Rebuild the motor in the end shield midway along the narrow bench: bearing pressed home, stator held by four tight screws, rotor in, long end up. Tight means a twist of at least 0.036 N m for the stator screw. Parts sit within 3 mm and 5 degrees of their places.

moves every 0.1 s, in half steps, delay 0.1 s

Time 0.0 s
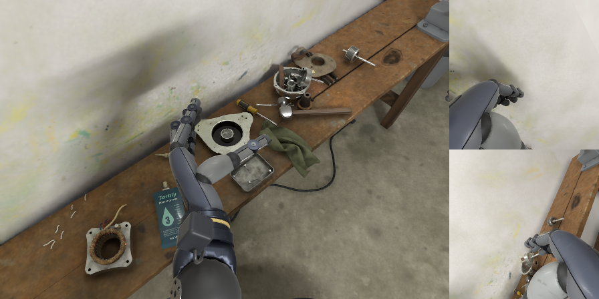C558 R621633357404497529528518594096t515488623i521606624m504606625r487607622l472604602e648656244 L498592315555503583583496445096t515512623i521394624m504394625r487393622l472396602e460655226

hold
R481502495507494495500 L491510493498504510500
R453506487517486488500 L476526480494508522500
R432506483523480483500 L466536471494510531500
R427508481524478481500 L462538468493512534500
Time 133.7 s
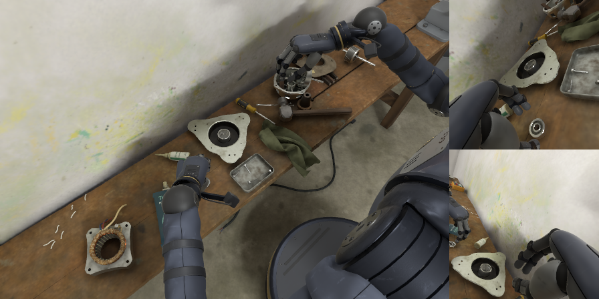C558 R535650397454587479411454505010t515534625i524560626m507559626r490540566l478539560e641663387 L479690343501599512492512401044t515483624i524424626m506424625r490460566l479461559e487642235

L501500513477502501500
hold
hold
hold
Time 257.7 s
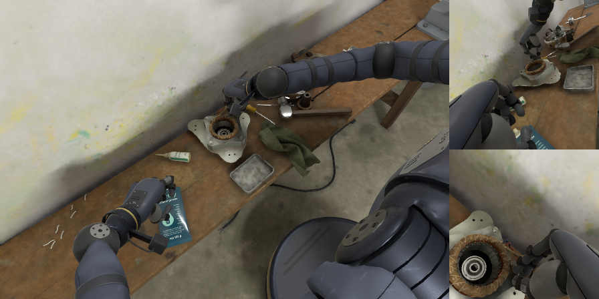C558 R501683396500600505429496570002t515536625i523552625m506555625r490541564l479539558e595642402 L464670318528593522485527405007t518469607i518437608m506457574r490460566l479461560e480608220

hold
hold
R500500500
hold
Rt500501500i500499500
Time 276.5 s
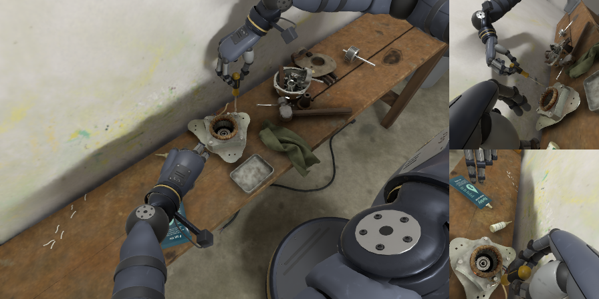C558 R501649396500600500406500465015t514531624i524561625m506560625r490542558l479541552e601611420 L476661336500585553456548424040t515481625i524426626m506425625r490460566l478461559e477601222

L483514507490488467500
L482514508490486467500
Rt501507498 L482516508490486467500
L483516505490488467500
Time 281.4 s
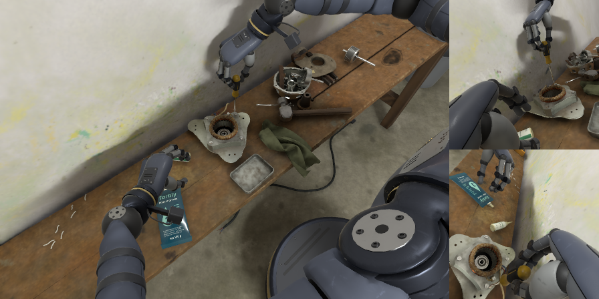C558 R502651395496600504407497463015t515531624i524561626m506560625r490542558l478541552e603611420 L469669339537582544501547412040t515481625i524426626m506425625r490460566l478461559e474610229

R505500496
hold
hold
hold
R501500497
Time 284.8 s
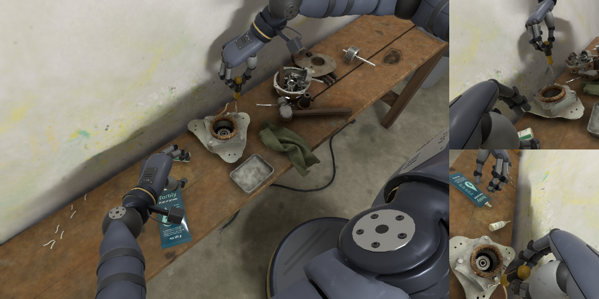C558 R502651395495600503406497466015t515531624i524561626m506560625r490542558l478541552e604612421 L469669339537582544501547412040t515481625i524426626m506425625r490460566l478461559e474610229

hold
hold
R500502500
R500504500
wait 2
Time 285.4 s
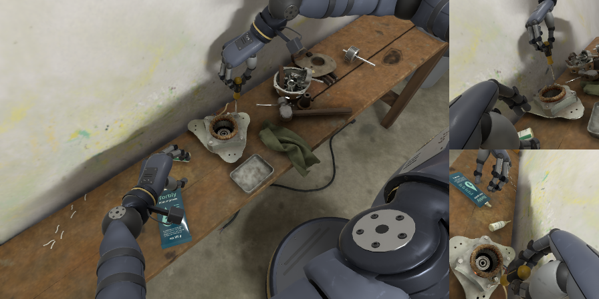C558 R502652395495600503406497466015t515531624i524561626m506560625r490542558l478541552e604612421 L469669339537582544501547412040t515481625i524426626m506425625r490460566l478461559e474610229

hold
R500500500
R500502500
hold
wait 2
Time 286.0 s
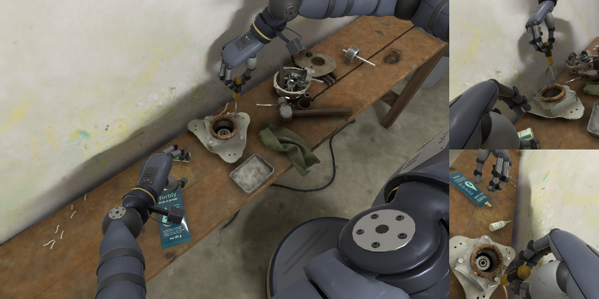C558 R502652395495600503406497466015t515531624i524561625m506560625r490542558l478541552e604612421 L469669339537582544501547412040t515481625i524426626m506425625r490460566l478461559e474610229

R501500497500532500500 L508498518501496487500t500497500i500502500m500501500
R503502497499564503500 L515496535503490472500t501488498i499507499m500505499r500500499l501500499e499530518
R503502497497576503500 L518496542504488468500t500496500i500504500m500503500r500500501l501500500e502540519
R502500499497578503500 L519496540503486466500t500491498i500506499m500504499r499500500e503540518
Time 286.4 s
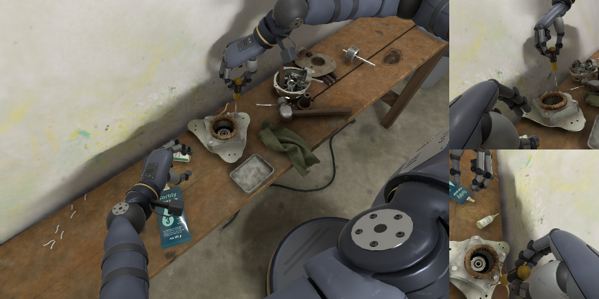C558 R503652394495600504400495502015t515531624i524561625m506560625r490542558l478541552e604612421 L472668345547574548513547413029t516474624i523431625m506429625r491460565l479461559e474616232

R499500498497578503500 L517496540503486466500t499503500i500499500m500501500r500500501l500500501e503538518
R499500498499578503500 L517496540503488466500i500499500e506540519
R499500498499578503500 L520496542503488466500e509544520
R500502500496578502500 L520496542503488466500e512546519
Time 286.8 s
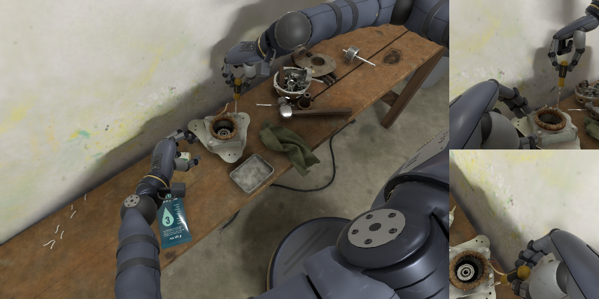C558 R503652394495600505418493556015t515531624i524561625m506560625r490542558l478541552e596615417 L476666354560560554533543416031t515476624i523430625m506430625r490460566l479461560e475624237

R500502500496578502500 L520496542504486468500e514546518
R500500500498576501500 L520496542504486468500e515544520
R499500498498576501500 L522496541503488466500e516544522
R501502497498578501500e437478464 L519496540503488466500e518544521
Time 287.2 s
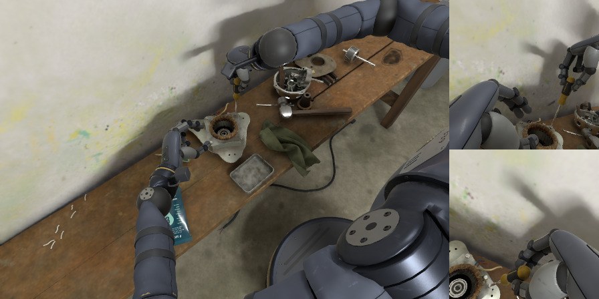C558 R502652394495600505461494592015t515531624i524561625m506560625r490542558l478541552e584617409 L481665363567542561550534421031t515476624i523430625m506430625r491460566l479461560e478634241

R501502497498578501500e437448470 L519498540504486468500e520544522
R501500502498578501500e441438469 L522498541504486468500e523544523
R500500500496578502500e446440465 L522496541503488466500e525544524
R500500500496572502500e453440466 L523496543503488466500e526544526
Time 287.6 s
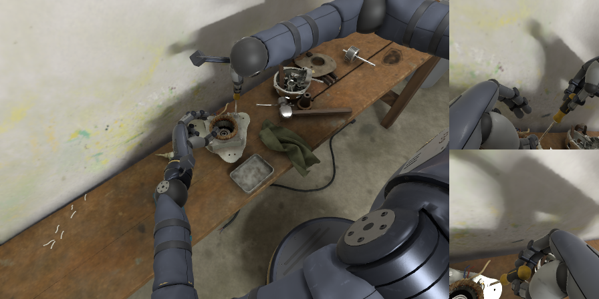C558 R503652394497600505518495598015t515531624i524561625m506560625r490542558l478541552e571605402 L485663372569524568565522427031t515476624i523430625m506430625r491460566l479461560e483643246

R500500500498544501500 L526498545504488468500e532548530
R501498502500516500500 L532498549504488470500e536552534
Re497494499 L541500554501490478500e535546542
L547500558500494489500e529538546
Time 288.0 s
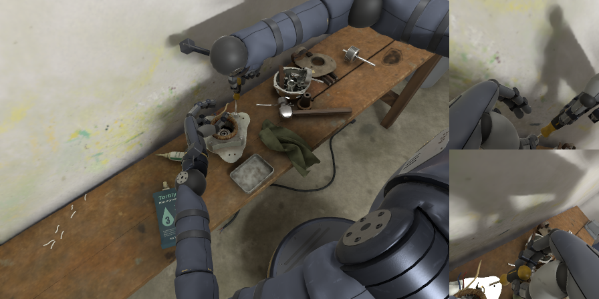C558 R503652394497600505537496593015t515531624i524561625m506560625r490542558l478541552e568601399 L492663383567507574573508433031t515476624i523430625m506430625r491460566l479461560e490653254

L544502551500498496500
R499500498 L534504540
L526502530
Rt502507498r500501499 L523500523e513512520
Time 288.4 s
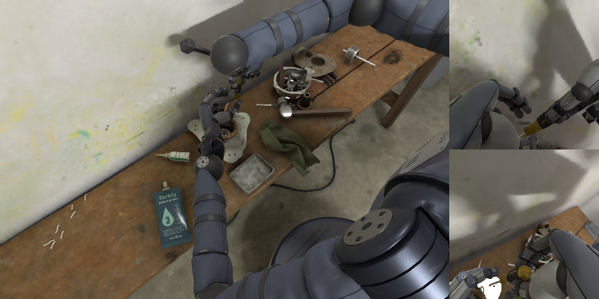C558 R503652394497600505537496593015t515531624i524561625m506560625r490542558l478541552e568600399 L499663392566506574574507433031t515476624i523430625m506430625r491460566l479461560e493658262

L514500512e511510511
Le503504503
R500500500 L500500500
hold
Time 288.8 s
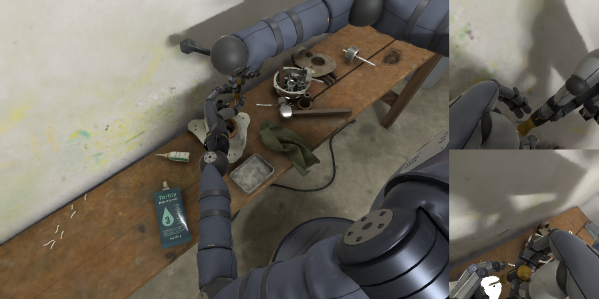C558 R503652394497600505537496593015t516530624i524561625m506559625r490543557l478541552e568600399 L501663394566506574574507433031t515476624i523430625m506430625r491460566l479461560e495659263

Lt500497501i500504500m500503501
Lt500496501i500505500m500504501
Lt500496500i500505500m500505500
Lt500494500i500505500m500506500
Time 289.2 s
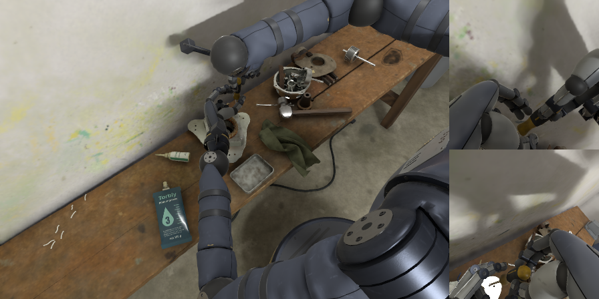C558 R503652394497600505537496593015t516530624i524561625m506559625r490543557l478541552e568600399 L501663394567506574574507433024t515473625i524435626m506433626r491460566l479461560e495659263

Lt500494500i500505500m500506500
Rt500507498 Li500506500m500505500
Lt500501500i500506500m500506500
Lt500496499i500502499m500502499
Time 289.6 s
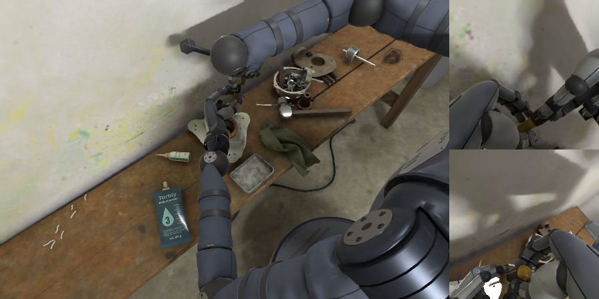C558 R503652394497600505537496593015t515530624i524561625m506559625r490543557l478541552e568600399 L501663394566506574574507433016t515471625i524440626m506439626r491460566l479461560e494659263

Lt501491497i499503498m500503498r500500499l500500499
Lt501485496i499503498m500504497r500500497l500500497
Li499505498l501500497
Lm499505498r500500497
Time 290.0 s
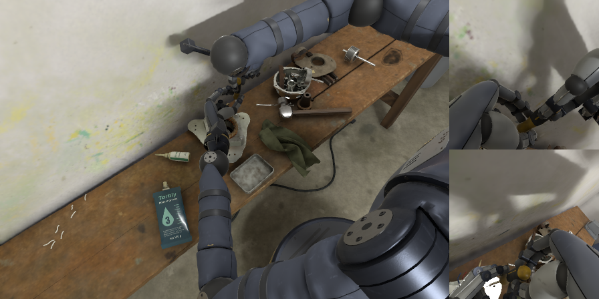C558 R503652394497600505537496593015t515530624i524561625m506559625r490543557l478541552e568600399 L501663394567506574574507433014t515469624i524439625m507439625r491460564l479461557e495659263

Lr500500497l501499497
hold
Lr499500497
Rt500505499i500498500m500497499 Lr499500497l500500498
Rt500502500i500499500m500499500
Rt500499500i500501500m500501500 Lr500499497l500500498
Rt500498500i500502500m500502500
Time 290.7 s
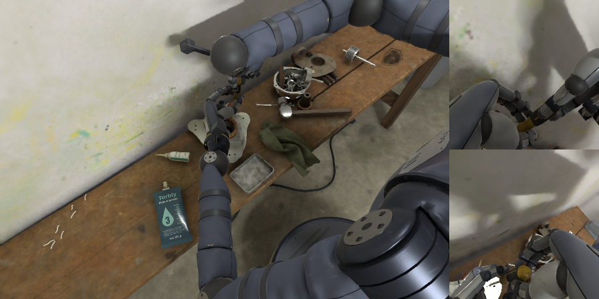C558 R503652394497600505537496593016t515529624i524561626m506560625r490543557l478541552e568600399 L501663394567506574574507433014t515469624i524440625m506439625r490460559l479460553e495659263

Rt500497500i500504500m500504500
Rt500496500i500505500m500505500 Lr500499499l500499499
Rt500494500i500508500m500509500r500500503l500500502
Rt500496500r500500504l501497503
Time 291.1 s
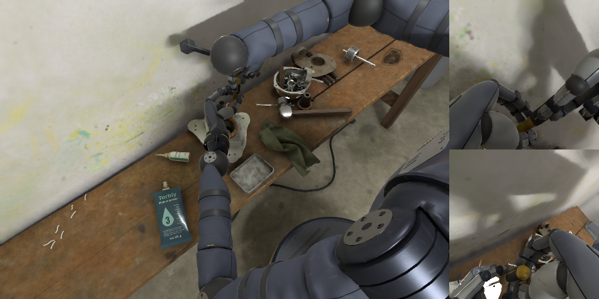C558 R503652394497600505537496593024t515526624i524566626m506564625r490543557l478541552e568600399 L501663394566506574574507433014t515469624i524440625m506439625r490459557l478459552e494659263

Rr500500504l501498505 Lr500498499l500499499
Rr500498506
Rr500498504l500500503
R500500500499500503500r500498503
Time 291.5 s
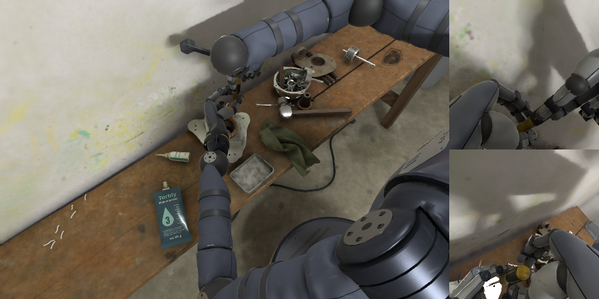C558 R503652394497600505537496593033t515523624i524571626m506570625r490541563l479539557e568600399 L501663394566506574574507433014t515469624i524440625m506439625r490457556l478458551e494659263

R500500500500492504500r500500502l500500502e506486508
R501500497503456501500r500500501
R501498497505416496500
R503500497504396494500e564470558
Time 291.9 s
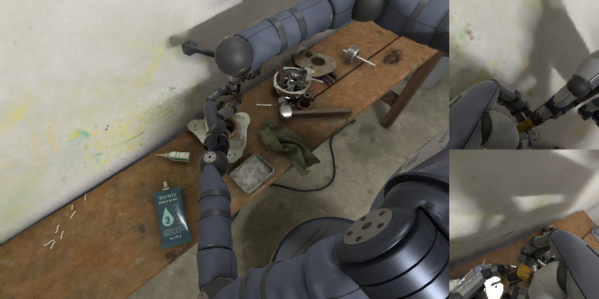C558 R502652394495600505515495599033t515522624i524571626m506570625r490541566l478539559e573597405 L501663394567506574574507433014t515469624i524440625m506439625r490457556l478458551e495659263

R506500498504392494500
R506500498504392494500e577474554
R504500500504392494500
R503498503505392496500e587486545
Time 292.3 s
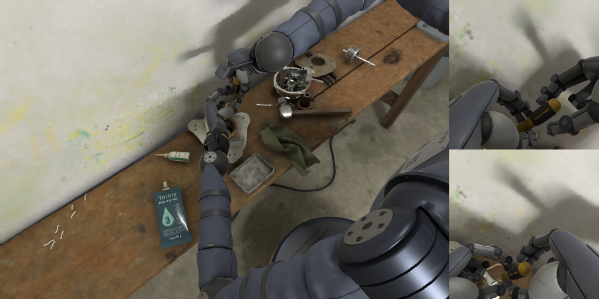C558 R503653393496600506440493580033t515522624i524571626m506570625r490541566l478539559e589591416 L501663394566506574574507433014t515469624i524440625m506439625r490457556l478458551e495659263

R503500503503394497500
R502498504502404495500e563484525
R500498504502414495500
R499498503501422497500
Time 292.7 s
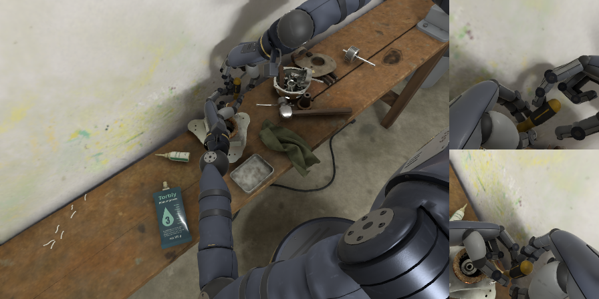C558 R504652394497600506402496518033t515522624i524571626m506571625r490541566l478539559e601588422 L501663394566506574574507433014t515469624i524440625m506439625r490457556l478458551e495659263

R498498505501430497500
R498498505501434497500
R497498503501434497500
R496500502503428497500e485560496
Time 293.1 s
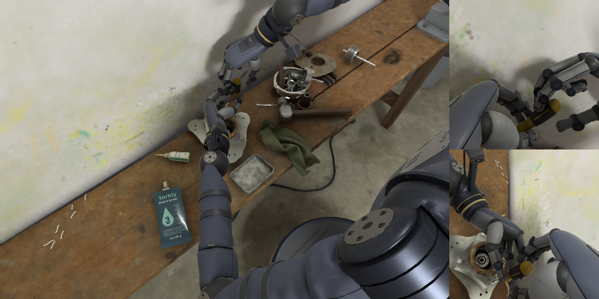C558 R504652394496600506406498466033t515522624i524571626m506571625r490541566l478539559e603590422 L501663394566506574574507433014t515469624i524440625m506439625r490457556l478458551e495659263

R496500502503422497500e473586488
R499502503503416497500
R500500504505406496500
R496498500505410496500
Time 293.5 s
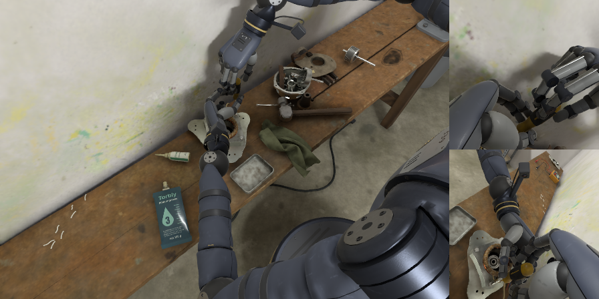C558 R503652395496600505440502420033t515522624i524571626m506571625r490541566l478539559e593603418 L501663394566506574574507433014t515469624i524440625m506439625r490457556l478458551e495659263

R495500493501444497500
R497500493
R501500497502498499500
hold
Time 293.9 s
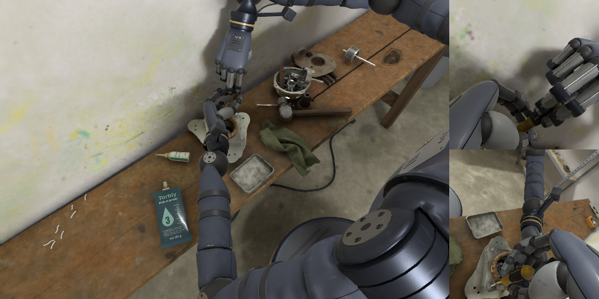C558 R503652394495600505471503404033t515522624i524571626m506571625r490541566l478539559e586604414 L501663394566506574574507433014t515469624i524440625m506439625r490457556l478458551e495659263

hold
hold
R498500501t500502500i500498500m500499500
R496500502t500506499i500496499m500497499r500500499l500500499
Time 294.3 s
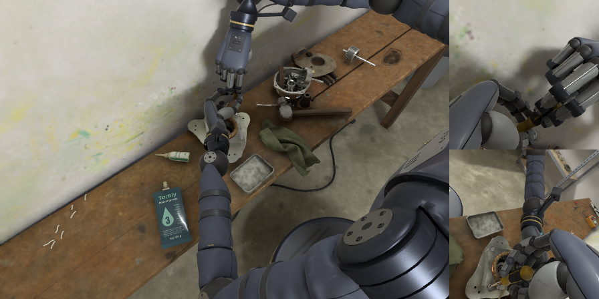C558 R503652394496600505471504404033t515522624i524571626m506571625r490541566l478539559e586604414 L501663394566506574574507433014t515469624i524440625m506439625r490457556l478458551e495659263

Rt500503500i500498500m500498500r500499500l501500500
Rt500504499i500497499m500498499r499500500
Rt500499500i500501500m500500501r500500501l500500501
hold
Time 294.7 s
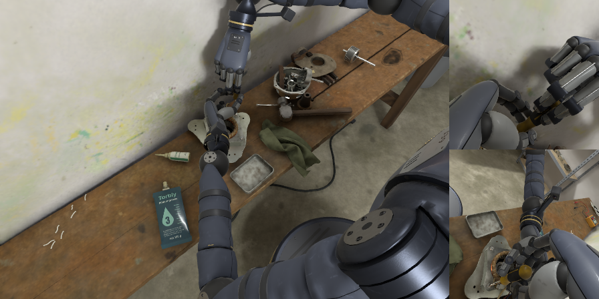C558 R502652394496600505471504404026t515527624i524568625m506568625r490540566l479539559e586604414 L501663394566506574574507433014t515469624i524440625m506439625r490457556l478458551e495659263

Rt500502501i500497501m500497501
Rm500495500
Rt500504500i500495500m500494499
Rt500505500i500493500m500494500
Rt500505500i500493500m500495500
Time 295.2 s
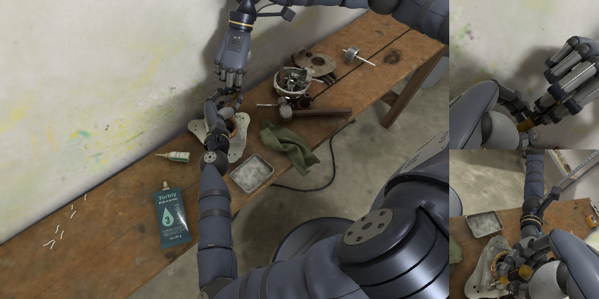C558 R502652394496600505471504404019t515529624i524564626m506563625r490540566l478539560e586604414 L501663394566506574574507433014t515469624i524440625m506439625r490457556l478458551e495659263

Rt500502500i500494500m500500499
Rt500504499i499498499m500498499
Rt500509497i499497498m500496498r500500498l501500498
Ri499496498r500500497
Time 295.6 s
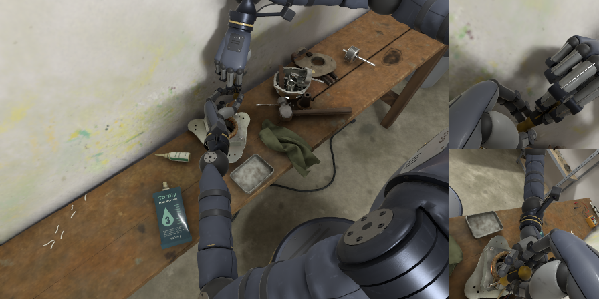C558 R502652394496600505471504404016t515531625i524561626m506562625r490540566l479539559e586604414 L501663394566506574574507433014t515468624i524439625m506439625r490457556l478458551e495659263

Rl501501497
Rr500500497l501500497
Rt501507498r500500497
Rr500500497l500500498
Lt500491498i499505499m500504499
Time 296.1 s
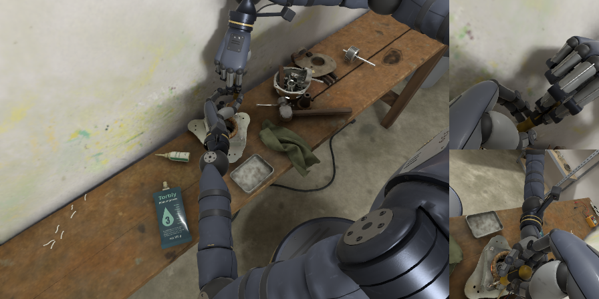C558 R502652394496600505471504404015t515531624i524561626m506562625r491540561l479539555e586604414 L501663394566506574574507433014t515468624i524439625m506439625r490457556l478458551e495659263

Rr500500497l500500498 Lt500497499i500502499m500501499
Lt500501500i500499500m500499500
Rr500501497l500501498 Lt500502500i500498500m500498500
Lt500503500i500497500m500497500
Lt500504500i500496500m500496500
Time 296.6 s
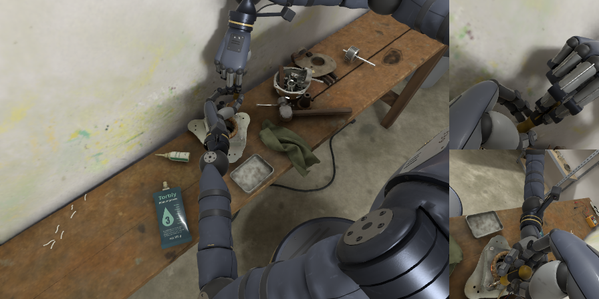C558 R502652394496600505471504404015t515531624i524561626m506562625r491541558l479540553e586604414 L501663394566506574574507433018t515471625i524438625m506437625r490457556l478458551e495659263

Rr499501499l500501499 Lt500505500i500494500m500495500r500502504l500502504
Lt500503500m500496500r500501504l500501503
Lr500502507l501502506
Ll501501503
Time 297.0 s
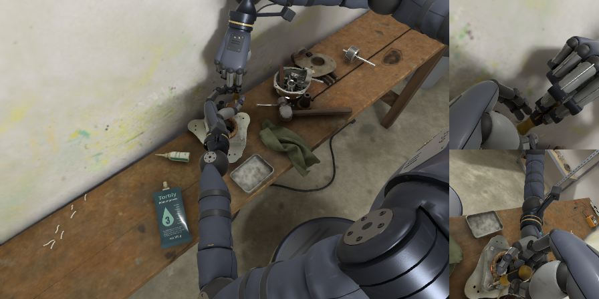C558 R502652394496600505471504404015t515531624i524561626m506561625r490542557l478541552e586604414 L501663394566506574574507433028t514475625i524432625m506432625r490458559l478460554e495659263

Lr499500504l500500502
Lr500500502l500500502
Lr500500502l501501502
Ll501501503
R504500500500504500500 Lr500500502
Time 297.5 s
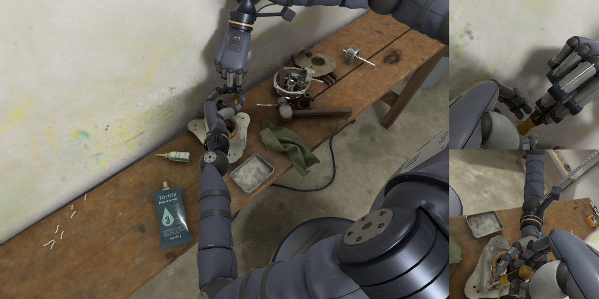C558 R502652394496600505471504404015t515531624i524561626m506561625r490542557l478541552e586604414 L501663394567506574574507433029t514475625i524431625m506431625r490459565l479461558e495659263

R504500500499526503500
R503502501497552503500
R501502502497564503500e553494527
R500500500497560503500t501510497i499495498r500501499
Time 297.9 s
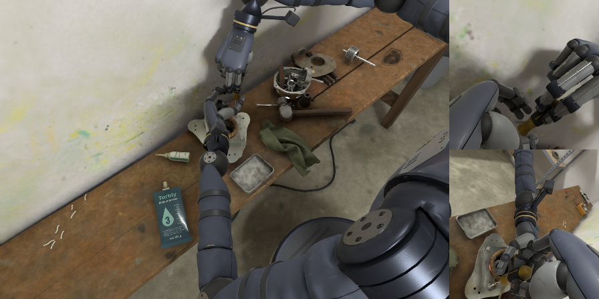C558 R502653394496600505447502415015t515531624i524561626m506561625r490542557l478541552e594604418 L501663394567506574574507433029t514475625i524431625m506431625r490459566l479461560e495659263

R499500498499538503500t501511497m500495498
Ri499494498
Rt501509498i499495499m500496499l500501499
Rt501508498i499496499m499497499r500501500
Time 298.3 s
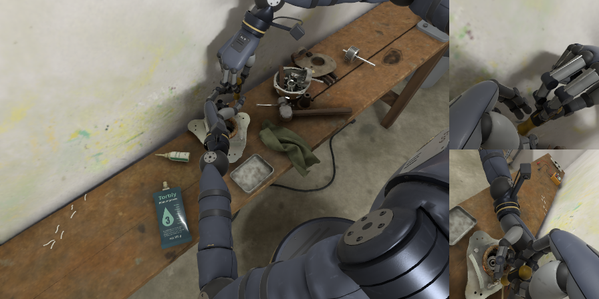C558 R502652394495600506429501429015t515531624i524560625m507561625r490542556l478542551e598603420 L501663394567506574574507433029t514475625i524431625m506431625r490459566l479461560e495659263

Lt501495500i500504500m500504500
Lt501494500i500505500m500505500
Rl501499501 Lt500494500i500505500m500505500
Lt500495500i500505500m500505500
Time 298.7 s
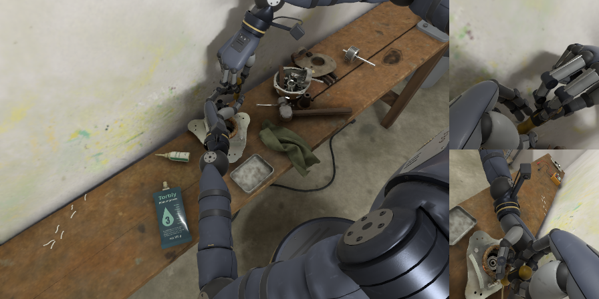C558 R502652394495600506430501429015t515531624i524561626m506561625r490543556l478542551e598603420 L501663394567506574574507433019t515471625i524436625m506436625r490459566l479461560e495659263

Lt500500499i500505500m500505500
Lt500501500i500505500m500505500
Lm500500499
Lt501493499i500501500m500501499r500500499
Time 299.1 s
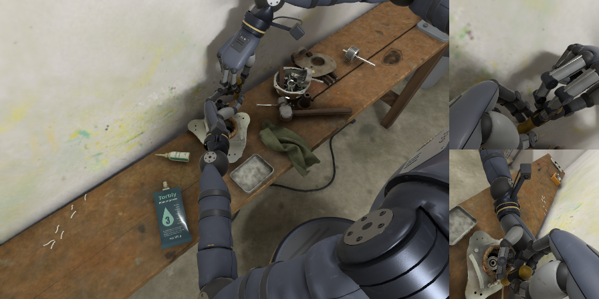C558 R502652394496600506430501429015t516531624i524561626m506561625r490543556l479541551e598603420 L501663394566506574574507433017t515472625i524440626m506439625r490459566l479461560e495659263

Lt501487497i499502499m500503498r500500497l500500498
Lt501485496i499504498m500506498l501500497
Li499505498r500500497
Rt500506498i499497499m500498499 Li499506498m500507498r500500497l501499497
Rt500502500i500499500m500499500
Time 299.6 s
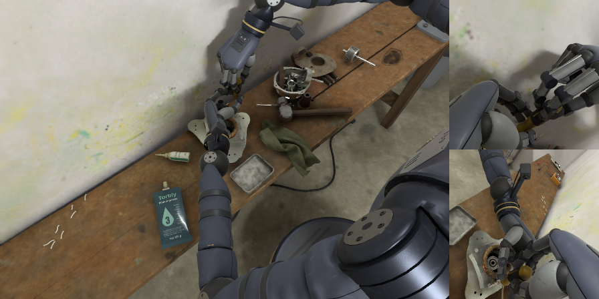C558 R502652394495600506430501429015t515531624i524561626m506562625r490543556l479541551e598603420 L501663394567506574574507433014t515469624i524440625m507439625r490459562l480461556e495659263

Rt500499500i500501500m500501500 Lr500500497l500500498
Rt500498500i500502500m500502500 Lr500500497l500500498
Rt500497500i500503500m500504500
Rt500496500i500504500m500504500 Lr500499497l500499498
Rt500494500i500508500m500507500r500498503l500499502
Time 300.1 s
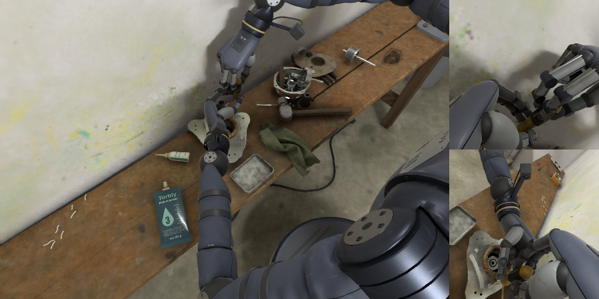C558 R502653394496600506430501429022t515528624i524564626m506565625r490543556l479541551e598603420 L501663394566506574574507433014t515469624i524440625m507439625r491459559l479460553e495659263

Rr500499503l500498505
Rr500498506l500499504 Lm499506497r499499498l500499499
Rr500499503
Rl500500502
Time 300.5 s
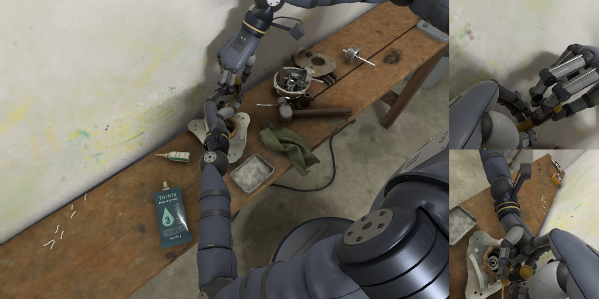C558 R502653394496600506430501429033t515523624i524571626m506571625r490541562l478540556e598603420 L501663394566506574574507433014t515469624i524440625m506439625r490458556l478459551e495659263

Rr500500502
R502498499500496500500
R502498499501474497500r500500502l501500502
R500500500501450497500r500500502
R498500501501436497500r500500502
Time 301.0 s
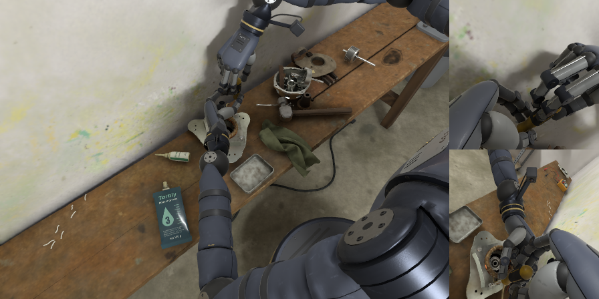C558 R503652394496600505444502417033t515523624i524571626m506571625r490541564l479539558e594604418 L501663394566506574574507433014t515469624i524440625m506439625r490458556l478459551e495659263

R500500500503438497500m501500500l500500501
R499498498503462497500r500499501
R500498500502486499500
hold
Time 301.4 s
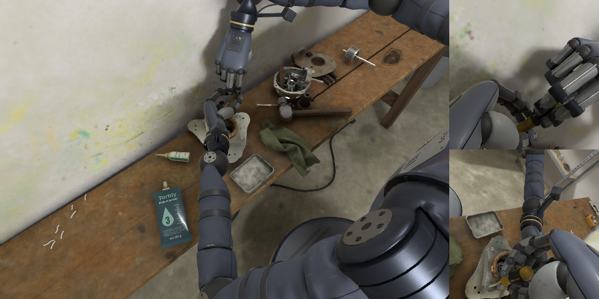C558 R502652394496600505471504404033t515523624i524571626m507571625r490540566l478539559e586604414 L501663394566506574574507433014t515468624i524440625m506439625r490458556l478459551e495659263

hold
R498500501i500498500
R494500501t500505499i500496499m500498499r500500499
Rt500502500i500498500m500498500r500501500
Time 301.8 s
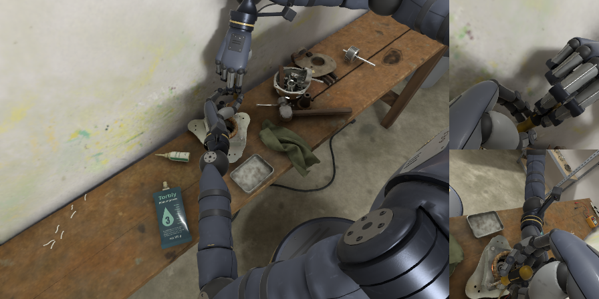C558 R502652394496600505471504404031t515524624i524569626m507570625r490540566l478539559e586604414 L501663394566506574574507433014t515468624i524440625m506439625r490458556l478459551e495659263

Rt500504500i500498500
Rt500507499i499496499m499497499r500501498l501500498
Rt500499500i499500500m500499500r500500501l501500500
Rt500502500i500496500m500497500r500499501
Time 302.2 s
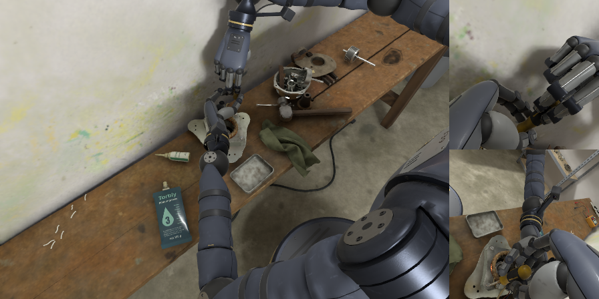C558 R502652394496600505471504404022t515529624i523566625m506567624r490541565l479540558e586604414 L501663394566506574574507433014t515469624i524440625m506439625r490458556l478459551e495659263

Rt500502501m500497501
Ri500495500m500496500
Rt500504500i500495500m500496500
Rt500499500i500497500m500495500
